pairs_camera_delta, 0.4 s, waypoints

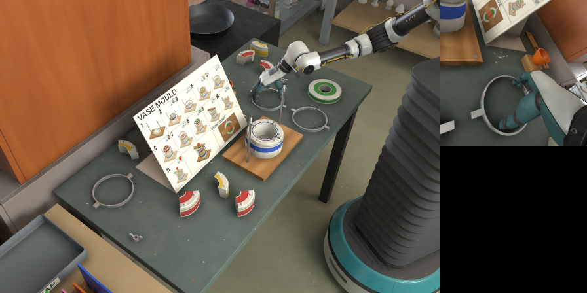R 197 -204 1759, 0 69 73, -99 9 -9, 88, tips 15 -5 125, 23 98 125, 6 98 125, -10 40 66, -21 39 60. Base. Camera 1148, 0 -69 -72

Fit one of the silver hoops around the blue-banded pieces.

position x=+1 y=+4 z=+5 rotation rx=+0.1 ry=+0.0 rz=+0.1 grip=+8 thumb thumb_x=+1 thumb_y=-9 thumb_z=-2 index index_x=+0 index_y=+8 index_z=-1 middle middle_x=+1 middle_y=+11 middle_z=+0 ring ring_x=+0 ring_y=+0 ring_z=+0 little little_x=+0 little_y=+0 little_z=+0
